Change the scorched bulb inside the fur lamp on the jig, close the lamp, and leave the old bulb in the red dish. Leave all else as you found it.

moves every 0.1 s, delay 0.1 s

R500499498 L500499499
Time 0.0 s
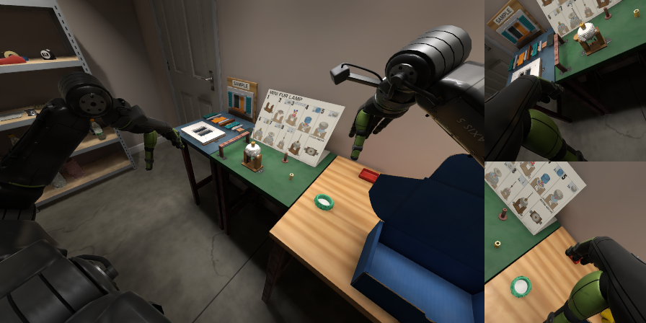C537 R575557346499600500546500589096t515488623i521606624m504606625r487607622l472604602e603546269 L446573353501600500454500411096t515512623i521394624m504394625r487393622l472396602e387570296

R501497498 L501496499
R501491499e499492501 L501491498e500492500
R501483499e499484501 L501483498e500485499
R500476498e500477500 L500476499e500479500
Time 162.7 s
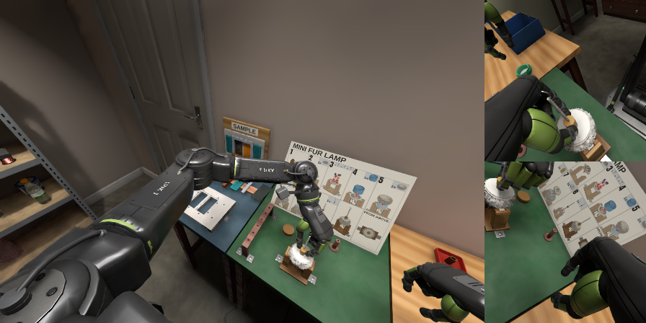C537 R597615280500600500492500600015t515526624i515568625m507544574r490540566l478539559e628563186 L547625309477596485447500585004t516467624i516440625m506456570r491459561l479460555e473570335

L499500496500541500500
L499500496501541500500m500500497r500499497l500500498
L498500497501541500500
L498500497500541499500m500500497l500499499
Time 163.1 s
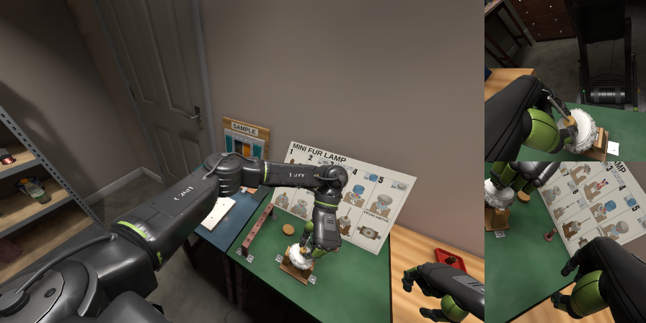C537 R597615280500600500492500600015t515526624i515568625m507544574r490540566l478539559e627563186 L547625309473596501506500600004t516467624i516440625m507456566r490459558l479460553e491569328

L498500497500542499500
L497500497501542500500m500499498r499499499l500499499
L497500497501541500500
L497500497501541500500
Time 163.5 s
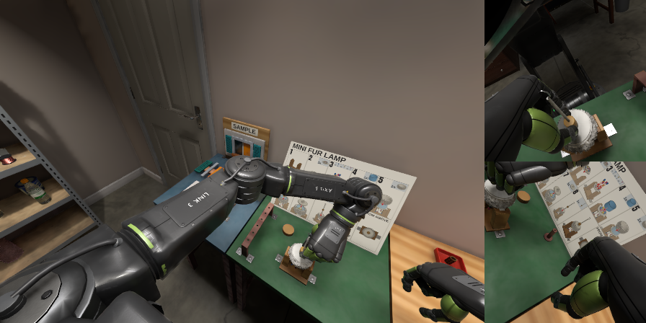C537 R597615280500600500492500600015t515526624i515568625m507544574r490540566l478539559e627563186 L547625309479596517563500577004t516467624i516440625m507456564r490458557l479459552e502566322

L497500498500541499500
L497500499500542499500
L496500499500542500500
L496500499501541500500e498494502
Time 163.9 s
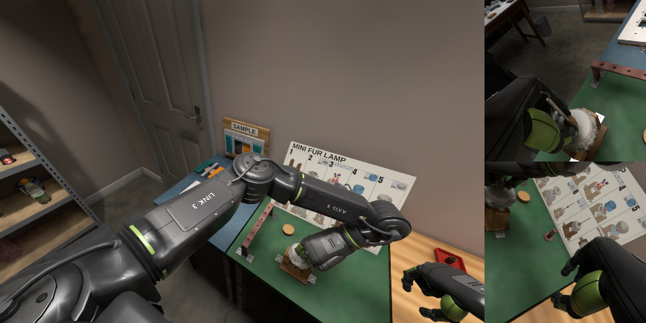C537 R597615280500600500492500600015t515526624i515568625m507544574r490540566l478539559e627564186 L546625309493596526597500525005t516467624i516440625m507455563r490458556l478459551e505562320

L496500499500540499500e493497506
L497500500500540500500e490499508
L497500501500540500500e488503509
L497500501500540500500t498487496r500499500l500499500e484507511
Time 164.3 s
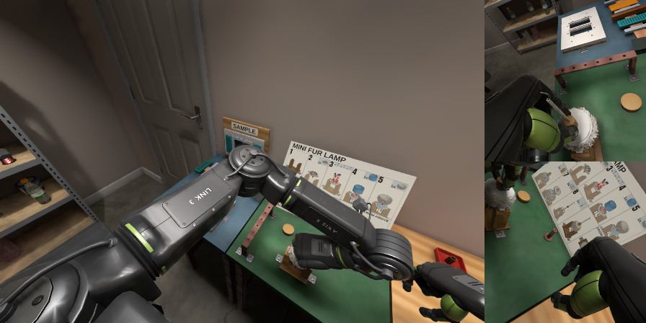C537 R597614280500600500492500600015t515526624i515568625m507544574r490540566l478539559e627564186 L546625309510596526593500464005t516467624i516440625m507455563r490458556l478459551e503560322

L497499501500539499500
L498499501500538499500
L499499501500537500500
L499499501500536500500
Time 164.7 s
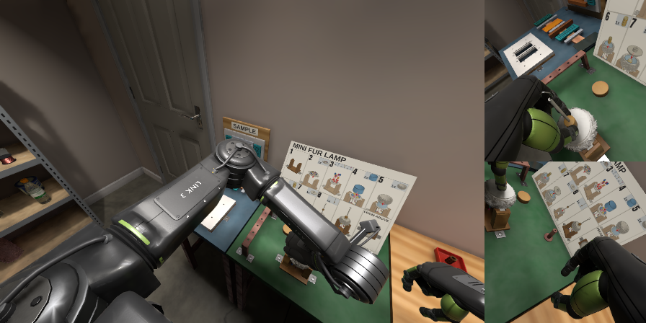C537 R597614280500600500492500600015t515526624i515568625m507544574r490540566l478539559e628564186 L546625309523596515557500418005t517467624i515439625m507455563r490457556l478458551e495558328

L499499501500535499500
L499499501500534499500t493488496
L500499502500532500500
L499499502501530500500
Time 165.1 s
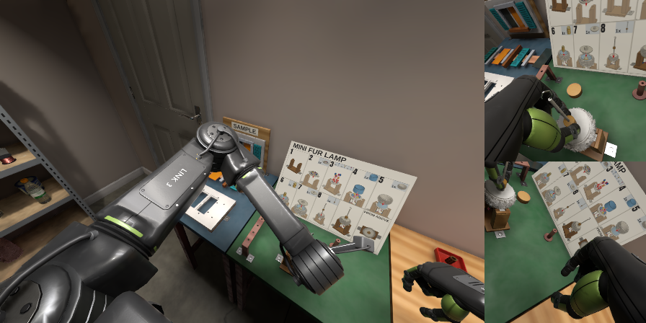C537 R597614280500600500492500600015t515526624i515568625m507544574r490540566l478539559e628563186 L546625309528596502507500400004t519466624i516440625m507455563r490457556l478458551e484551333

L498499501501526500500
L497499501500519500500
L497499502500512500500
L497500502500505500500i502511496
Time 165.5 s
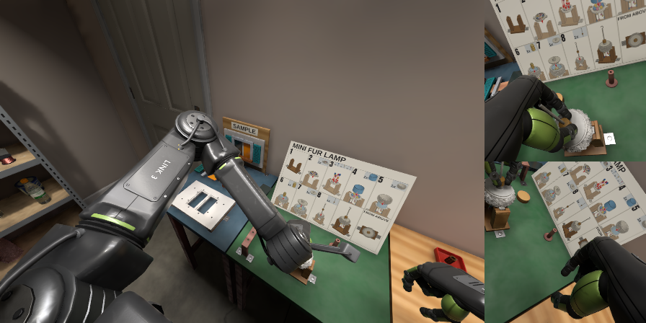C537 R597614280500600500492500600015t515526624i515568625m507544574r490540566l478539559e628563186 L546625308526596491469500405001t516464624i516442625m507455563r490457556l478458551e474546336

hold
hold
Lt498495498i501505498
L497500502500499501500t500501500i499500500
Lt500502500i500498500
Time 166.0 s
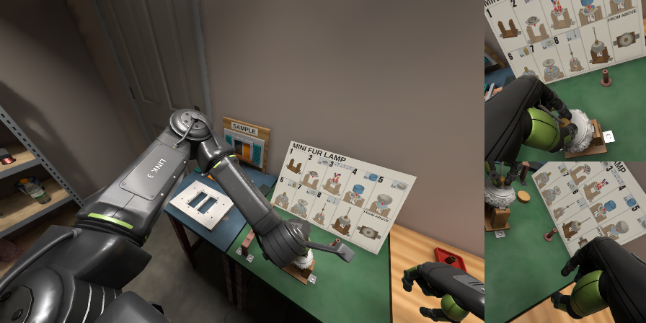C537 R597614280500600500492500600015t515526624i515568625m507544574r490540566l478539559e627563186 L546625309526596490463500407001t516464624i516443624m507455563r490457556l478458551e472546336

Lt499504500i499496500
Lt498511500i499489500m500500502r500501502l500501501
Lt497514500i499485500m500499504r500502504l501502505
Li500489500m500501504r500501503l500501503
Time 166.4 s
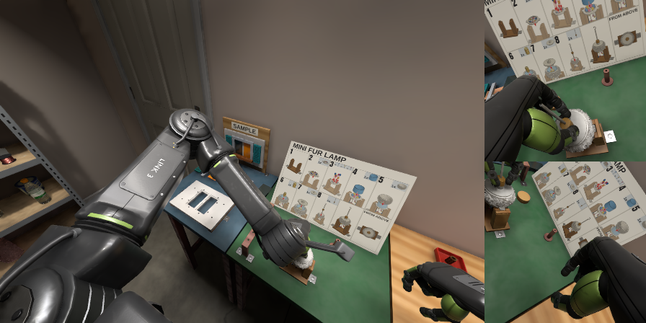C537 R597614280500600500492500600015t515526624i515568625m507544574r490540566l478539559e628563186 L546625309526596490464500407008t517469624i515437625m507455563r490457556l478458551e472546336

Lt499505501i500496501m500502508r500501506l501501505
Lt500500501m500502507l501501504
Lr500501505l501501504
Lt500499500m499500503r500500502
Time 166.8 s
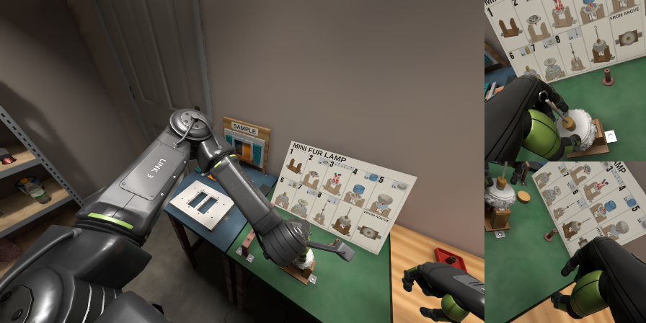C537 R597614280500600500492500600015t515526624i515568625m507544574r490540566l478539559e628563186 L546625309526596490464500407023t515480625i515427625m507457571r490459563l479460557e472546336

Lr500500502l500500501
Le502497499
L499497499
hold
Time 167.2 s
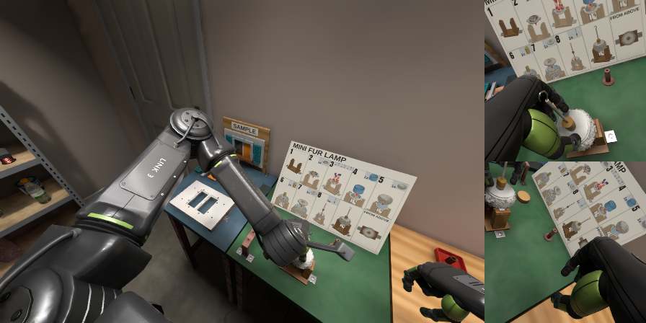C537 R597614280500600500492500600015t515526624i515568625m507544574r490540566l478539559e628563186 L546625309525596490464500407022t515479625i515428626m506457574r490459566l479461559e472545336

hold
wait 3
L498497500
L498494500
L499488500
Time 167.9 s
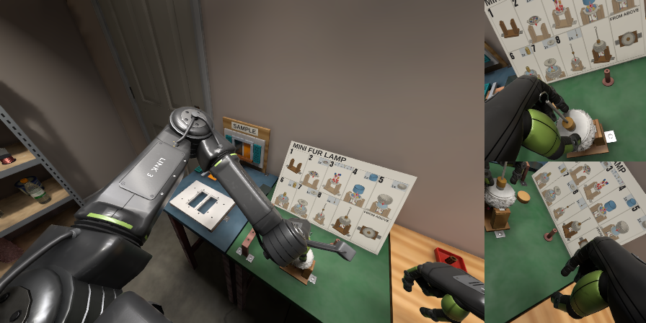C537 R597614280500600500492500600015t515526624i515568625m507544574r490540566l478539559e628563186 L546624309525596490464500407022t515479625i515428626m506457574r490459566l479461559e472544336

L499483499
L499476499
L499469499
L499463499
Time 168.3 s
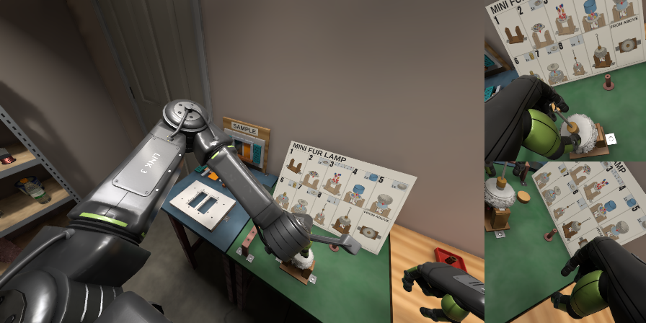C537 R597614280500600500492500600015t515526624i515568625m507544574r490540566l478539559e628563186 L546617309525596490464500407022t515479625i515428626m506457574r490459566l479461559e470540335

L498460499499500499500
L498459498e486472493
L499459499
L499460499
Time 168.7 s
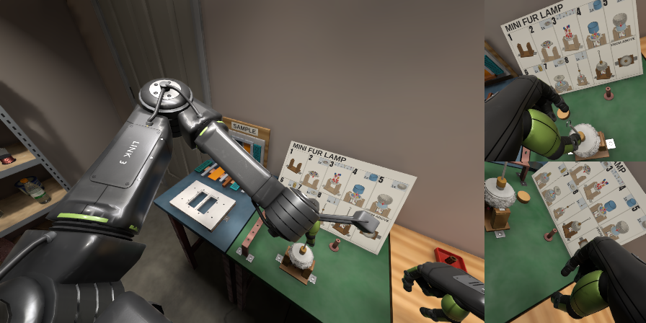C537 R597614280500600500492500600015t515526624i515568625m507544574r490540566l478539559e628563186 L546601309526596490464500407022t515479625i515428626m506457574r490459566l479461559e465528333

L499464499
L498474499
L498484500
L499492500
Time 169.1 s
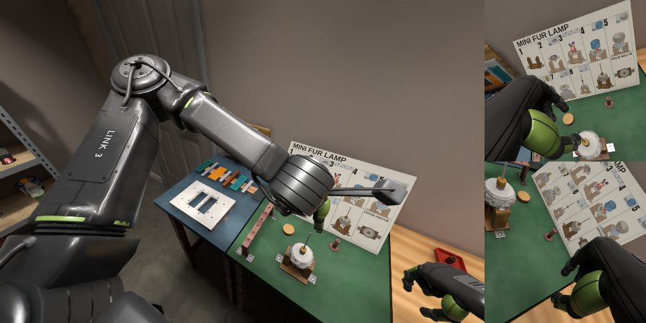C537 R597614280500600500492500600015t515526624i515568625m507544574r490540566l478539559e628563186 L546587309526596490465500406022t515479625i515428626m506457574r490459566l479461559e460520330

L499497500
L499499499500501500500
hold
hold
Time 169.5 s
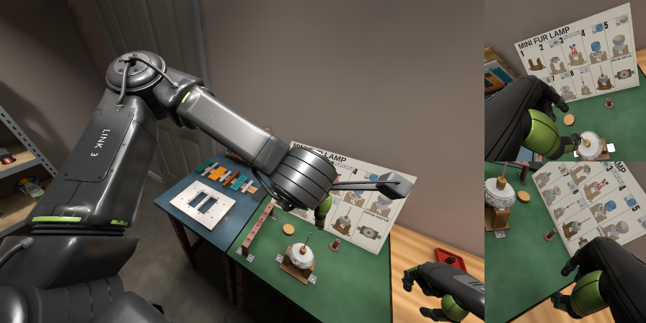C537 R597614280500600500492500600015t515526624i515568625m507544574r490540566l478539559e628563186 L546585309525596490464500407022t515479625i515428626m506457574r490459566l479461559e460519329

hold
hold
hold
hold
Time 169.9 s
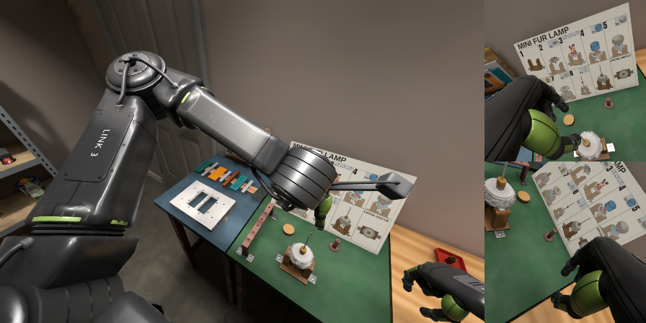C537 R597614280500600500492500600015t515526624i515568625m507544574r490540566l478539559e628563186 L546585309525596490464500407022t515479625i515428626m506457574r490459566l479461559e460519329

hold
hold
hold
hold
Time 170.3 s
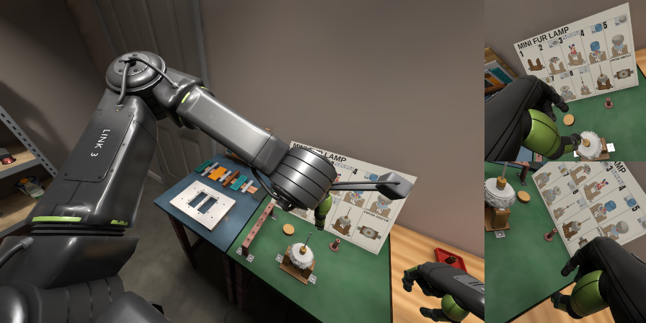C537 R597614280500600500492500600015t515526624i515568625m507544574r490540566l478539559e628563186 L546585309525596490464500407022t515479625i515428626m506457574r490459566l479461559e460519329

done
